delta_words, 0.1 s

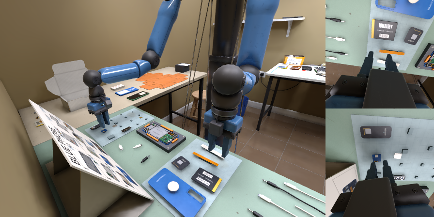R -305 401 652, 0 100 0, 52 0 85, 19. L 156 350 385, 0 100 0, -71 0 70, 34. Base. Camera 1252, -3 46 89, 100 6 0

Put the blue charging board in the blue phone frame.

R left 24 down 1 away 8 cw 6 L right 0 B500500500
